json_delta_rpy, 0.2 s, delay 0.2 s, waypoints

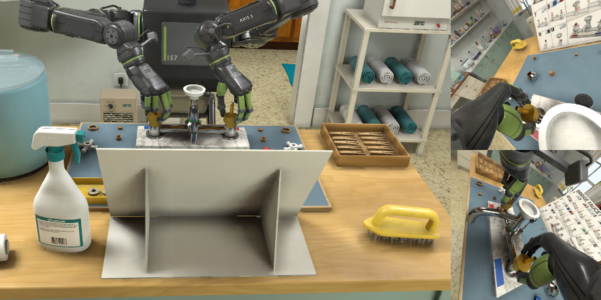R 492 -96 99, 0 0 -100, 66 75 0, 33, tips 15 22 125, 24 70 125, 6 71 125, -10 40 66, -21 39 59. L 493 108 98, 1 0 -100, -66 -75 0, 35, tips 14 -21 124, 24 -70 126, 6 -71 126, -10 -40 66, -21 -39 59. Base. Camera 1774 -72 744, -86 11 -50, 9 99 7

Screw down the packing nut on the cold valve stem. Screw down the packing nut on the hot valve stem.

{"right": {"position": {"x": -0.4, "y": 0.2, "z": 0.3}, "rotation": {"roll": 0.0, "pitch": 0.2, "yaw": -33.4}, "grip": 0.17, "thumb": {"thumb_x": 3.0, "thumb_y": 36.0, "thumb_z": -13.0}, "index": {"index_x": -2.0, "index_y": -18.4, "index_z": -5.0}, "middle": {"middle_x": -0.5, "middle_y": -18.1, "middle_z": -6.2}, "ring": {"ring_x": 0.1, "ring_y": -0.1, "ring_z": -5.3}, "little": {"little_x": 0.5, "little_y": 0.1, "little_z": -4.2}}, "left": {"position": {"x": -0.7, "y": 0.6, "z": -0.7}, "rotation": {"roll": 0.1, "pitch": 0.3, "yaw": -33.4}, "grip": 0.17, "thumb": {"thumb_x": 2.9, "thumb_y": -26.7, "thumb_z": -7.4}, "index": {"index_x": -2.0, "index_y": 12.0, "index_z": -4.0}, "middle": {"middle_x": -1.0, "middle_y": 13.0, "middle_z": -6.0}, "ring": {"ring_x": 0.0, "ring_y": 0.1, "ring_z": -5.3}, "little": {"little_x": 0.8, "little_y": -0.1, "little_z": -4.1}}}
